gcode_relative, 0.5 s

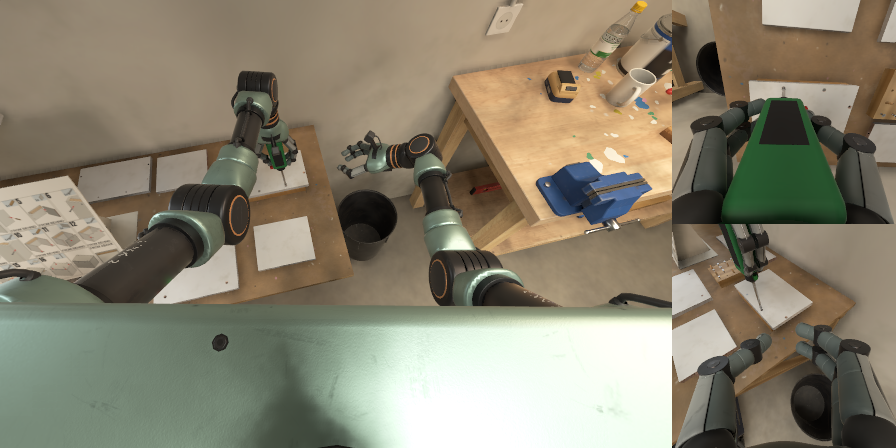R 618 -23 178, 32 78 -54, 93 -38 0, 26, tips 0 -22 146, 12 21 146, -12 21 147. L 624 171 175, -2 0 -100, -24 97 1, 35, tips 0 26 145, 12 -26 146, -12 -26 146. Base. Camera 112 0 830, 42 0 -91, 1 -100 0

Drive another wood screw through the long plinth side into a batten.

T1 G91 G1 X-0.3 Y-0.2 Z0.2 A0.0 B0.0 C0.0 S26.2
T2 G91 G1 X-0.6 Y0.0 Z-11.9 A0.0 B0.0 C0.0 S20.2
